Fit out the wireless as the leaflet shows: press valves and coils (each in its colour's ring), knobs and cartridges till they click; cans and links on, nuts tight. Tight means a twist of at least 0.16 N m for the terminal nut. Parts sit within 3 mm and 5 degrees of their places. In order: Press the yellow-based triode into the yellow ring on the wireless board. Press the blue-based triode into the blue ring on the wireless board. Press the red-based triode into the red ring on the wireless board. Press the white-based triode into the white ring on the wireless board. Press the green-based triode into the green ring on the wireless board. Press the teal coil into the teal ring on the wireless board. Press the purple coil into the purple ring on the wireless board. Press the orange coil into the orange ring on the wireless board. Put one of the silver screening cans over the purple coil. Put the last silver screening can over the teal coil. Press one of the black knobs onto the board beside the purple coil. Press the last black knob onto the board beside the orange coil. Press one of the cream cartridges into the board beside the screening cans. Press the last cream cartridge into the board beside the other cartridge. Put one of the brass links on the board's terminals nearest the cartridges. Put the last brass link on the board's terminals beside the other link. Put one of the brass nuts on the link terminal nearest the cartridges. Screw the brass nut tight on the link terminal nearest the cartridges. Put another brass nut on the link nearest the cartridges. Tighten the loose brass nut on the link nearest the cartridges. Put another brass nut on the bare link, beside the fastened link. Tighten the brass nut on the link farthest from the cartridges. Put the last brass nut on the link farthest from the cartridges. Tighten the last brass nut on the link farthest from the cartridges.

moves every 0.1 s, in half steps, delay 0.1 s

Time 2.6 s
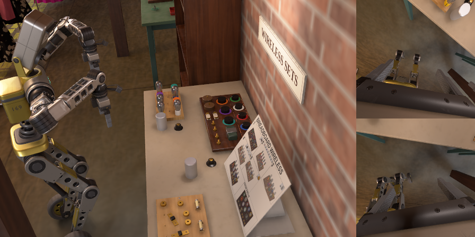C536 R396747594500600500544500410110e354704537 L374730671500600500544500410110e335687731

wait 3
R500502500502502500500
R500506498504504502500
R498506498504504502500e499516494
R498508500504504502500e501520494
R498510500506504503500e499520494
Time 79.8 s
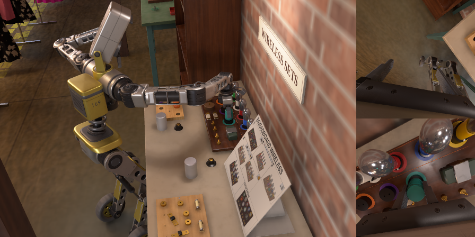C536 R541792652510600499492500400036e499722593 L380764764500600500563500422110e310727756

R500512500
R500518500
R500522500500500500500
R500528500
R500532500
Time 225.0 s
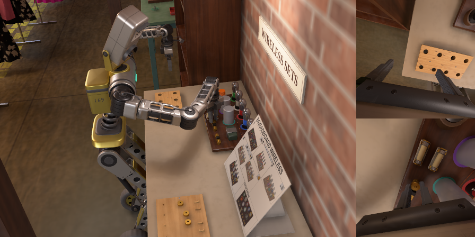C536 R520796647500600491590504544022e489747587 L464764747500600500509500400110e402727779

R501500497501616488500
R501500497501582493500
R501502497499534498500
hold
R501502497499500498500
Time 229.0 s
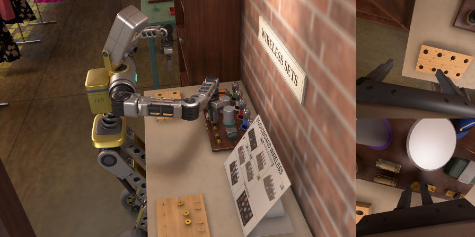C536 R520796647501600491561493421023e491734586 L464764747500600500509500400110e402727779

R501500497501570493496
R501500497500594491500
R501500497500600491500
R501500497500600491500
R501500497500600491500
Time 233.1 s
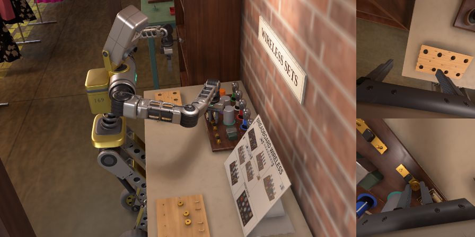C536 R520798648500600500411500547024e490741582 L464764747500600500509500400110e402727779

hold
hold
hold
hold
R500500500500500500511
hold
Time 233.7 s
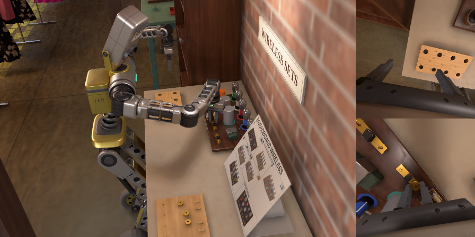C536 R520798648500600500407500536033e490740582 L464764747500600500509500400110e402727779

hold
R500490500
R500474500500500500504
R493460483500498500500
R485456454500496500500
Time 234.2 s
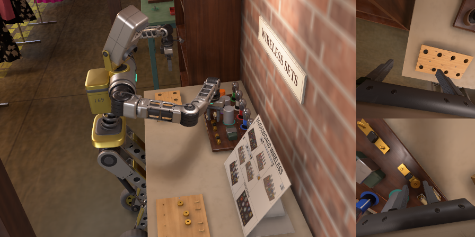C536 R519791645500600500407500535038e490738581 L464764747500600500509500400110e402727779

R477468426500494500500
R469490408500492500500
R466502401501490502500
R465506399499488503500
R465508399498490501500
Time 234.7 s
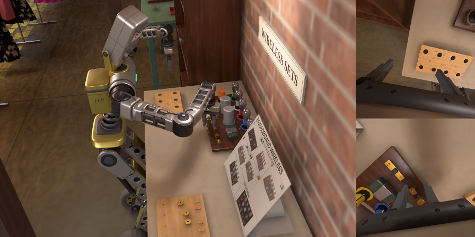C536 R512789622500600500404500528038e481736556 L464764747500600500509500400110e402727779

R467508400500490500500
R467506400500490500500
R465506399499490503500
R465506399499488503500
R467506400498490501500
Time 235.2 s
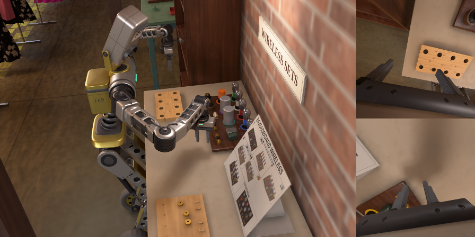C536 R502791594500600500402500518038e461735534 L464764747500600500509500400110e402727779

R467506400500490500500
R467506400500490500500
R465506399498490501500
R465506399498490501500
R467506400500490500500
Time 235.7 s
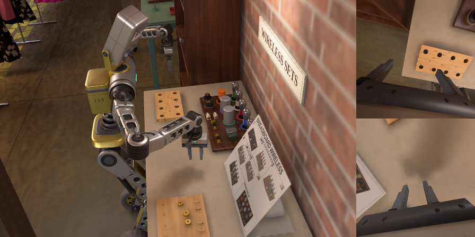C536 R493792566500600500400500509038e436730522 L464764747500600500509500400110e402727779

R467506400500490500500
R466506398500490500500
R465506399500488500500
R466506401500488500500e438486499
R466506401498490501500e449492502
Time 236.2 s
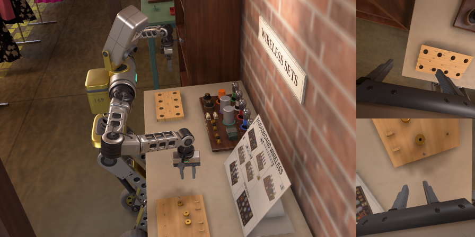C536 R483794537500600500400500498038e415724520 L464764747500600500509500400110e402727779

R469504408498492501500
R472504417500492500500
R480504436500492500500
R487502457
R493502479
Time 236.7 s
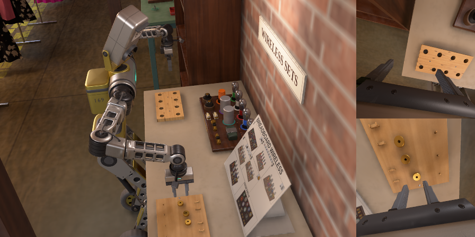C536 R477795517500600500400500491038e407722520 L464764747500600500509500400110e402727779

hold
R500500500
hold
hold
R498510501500498500500
R498522501
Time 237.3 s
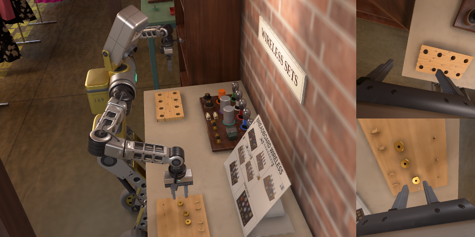C536 R476796517500600500400500491038e407721520 L464764747500600500509500400110e402727779

R498536501
R498542501
R500534500
R500520500
R500510500
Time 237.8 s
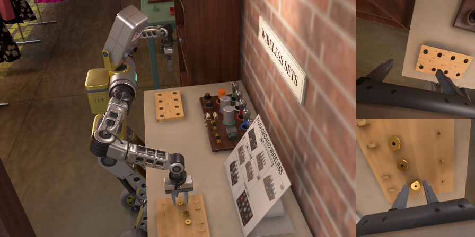C536 R476805517500600500400500491038e410722520 L464764747500600500509500400110e402727779

hold
hold
R500500500500500500477
hold
hold
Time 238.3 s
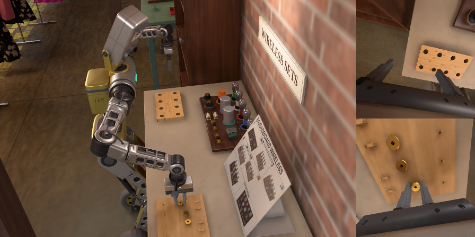C536 R476805517500600500400500491023e410722520 L464764747500600500509500400110e402727779

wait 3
R500482500
R503464505500498500500
R513454534500486500500
R526454566500472500500e508510498
R532466587500458500500
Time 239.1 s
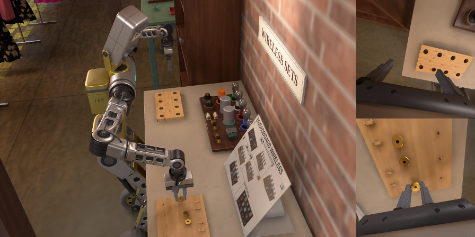C536 R478798522500600500401500483023e409722520 L464764747500600500509500400110e402727779

R538482598500450500500
R540490601500446500500
R538490602501446502500
R538490602500446500500
R540490601500446500500
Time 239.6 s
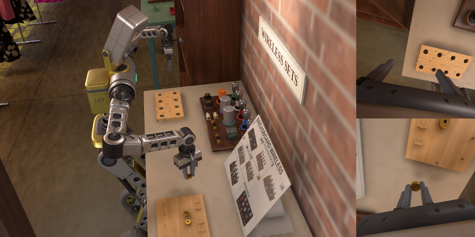C536 R489793549500600500421500439023e426727520 L464764747500600500509500400110e402727779

R540488601500446500500
R540488601502448499500
R538490602502448499500
R540490601500446500500e594514541
R540488601500446500500e594506550
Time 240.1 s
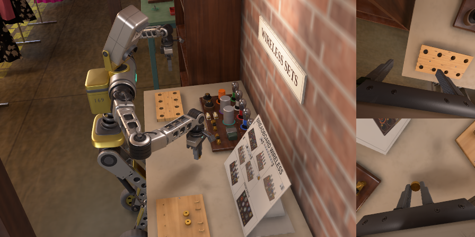C536 R499790578500600500462500408023e451733528 L464764747500600500509500400110e402727779

R540488601502446499500
R537490600502448499500
R538490602500448500500
R540488601500446500500
R540488601500446500500
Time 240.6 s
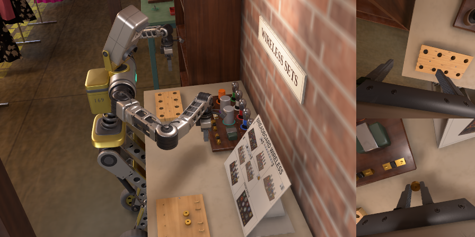C536 R510787606500600500513500401023e474734547 L464764747500600500509500400110e402727779

R540490601502446499500
R538494598502448499500
R532510582502460499500
R525528564499474498500
R513536534499488498500
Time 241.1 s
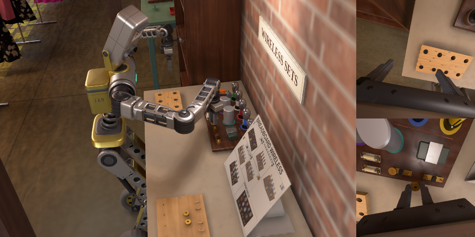C536 R520787631500600500555500416023e487735569 L464764747500600500509500400110e402727779

R506530511
R500516500502500499500
hold
hold
hold
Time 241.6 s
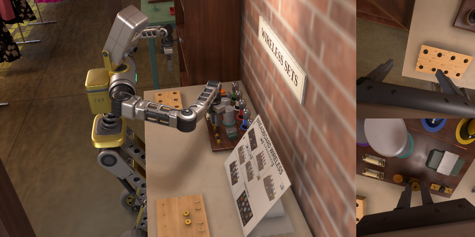C536 R521792634500600500558500418023e487737570 L464764747500600500509500400110e402727779

hold
R500502500
R500504500499500503500
R500508500
R498510501
R500510500
R500510500
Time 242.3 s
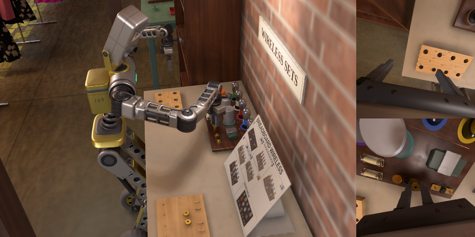C536 R521794634499600500558500418023e487738571 L464764747500600500509500400110e402727779

R500512500
R500512500
R500510500
R500510500
R499514498
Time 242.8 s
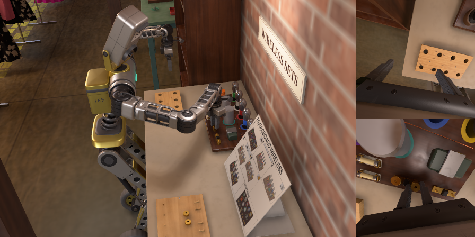C536 R521796634499600500558500418023e487739571 L464764747500600500509500400110e402727779

R500500500
hold
hold
hold
hold
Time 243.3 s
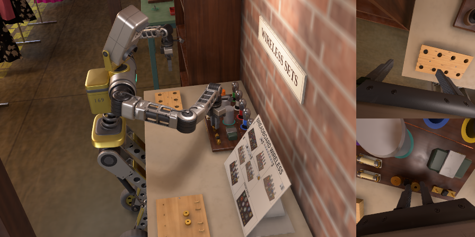C536 R521796634499600500558500418023e487739571 L464764747500600500509500400110e402727779

hold
R499500498500500500510
R499500498500500500507
hold
hold
R500500500504500500500
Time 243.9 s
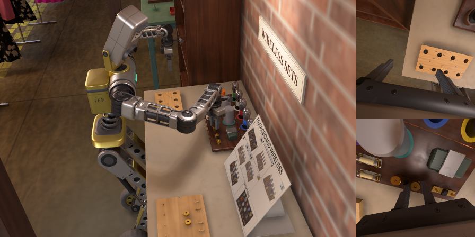C536 R521796634499600500558500418030e487739571 L464764747500600500509500400110e402727779

R500502500513500500500
R498502501516500501490
R500500500509500500500
R500500500504500500494
hold
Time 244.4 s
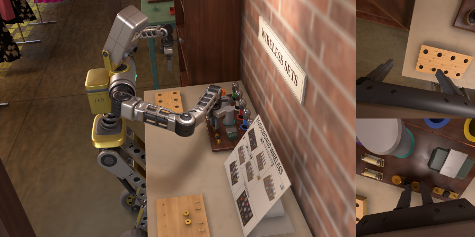C536 R521796634499600509558508419023e485741567 L464764747500600500509500400110e402727779

R500500500499522503500
R500502500498566505500
R500502500499598507500
R500502500500608509500
R499502498499610512500
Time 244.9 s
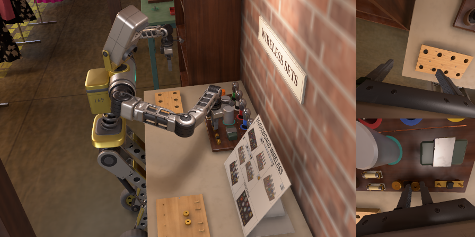C536 R521796634500600509497509400023e485742567 L464764747500600500509500400110e402727779

R501500497499612512500
R501500497498612510500
R501500497498612510500
R501502497498610510500
R498502496498610510500
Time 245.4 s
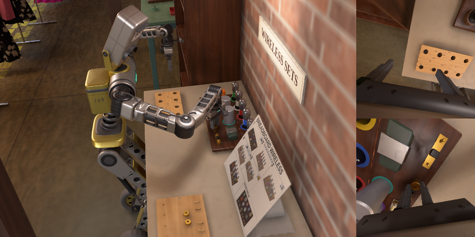C536 R521796635499600509416504445023e485744567 L464764747500600500509500400110e402727779

R498500496498612510500
R498500496497612511500
R498502496498610513500
R498502496499610512500
R498502496499612512500
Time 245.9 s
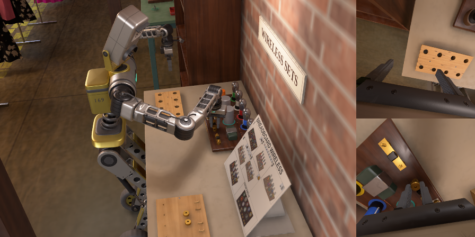C536 R521796635500600509411496546023e484746568 L464764747500600500509500400110e402727779

R496502497498612513500
R496500497498610513500
R496500497499610512500
R496500497499610512500
R496500497499610512500
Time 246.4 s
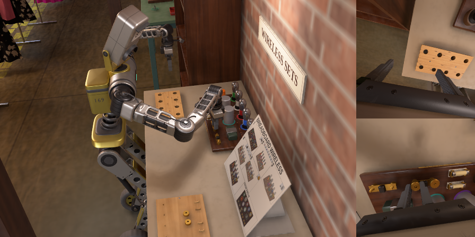C536 R521796634500600509498491600023e483749568 L464764747500600500509500400110e402727779

R496500497498612510500
R497500499498612510500
R497500499499610512500
R497500499499610512500
R497500499498610513500
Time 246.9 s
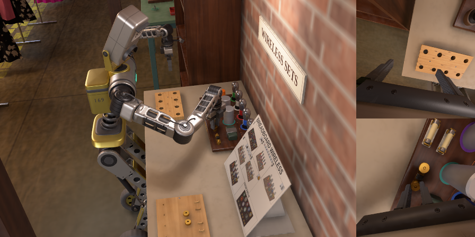C536 R521796634500600509586495550023e482753569 L464764747500600500509500400110e402727779

R497500499499610512500
R497502499500590509500
R497502499498546505500
hold
hold
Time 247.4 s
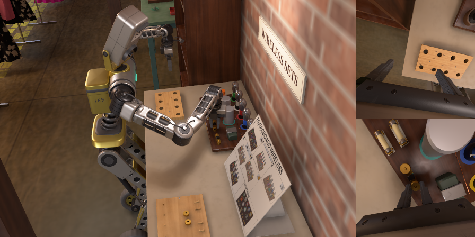C536 R521796634500600509598502480022e482755570 L464764747500600500509500400110e402727779

R497502499501498502510
R497502499501498502508
R500500500500494500500
R501498502500454496500
R501498502501408493500
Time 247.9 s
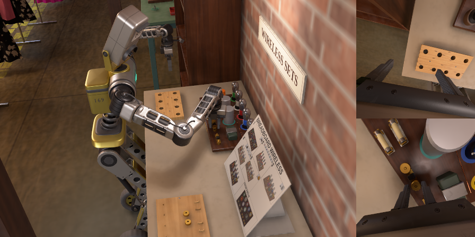C536 R521796634499600509599502486030e482755570 L464764747500600500509500400110e402727779

R500500500502388490500
R500500500502384490500
R500500500502384490500
R500500500502384490500
R501500497501382488500
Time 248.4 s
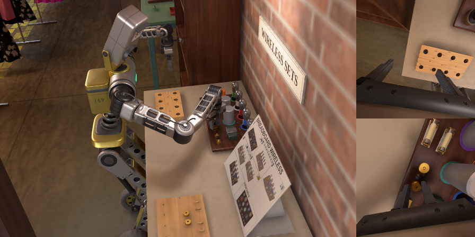C536 R521796634499600509550493586030e483751569 L464764747500600500509500400110e402727779

R500500500501382488500
R500500500500384491500
R500500500500384491500
R501500502502382490500
R500500500502382490500
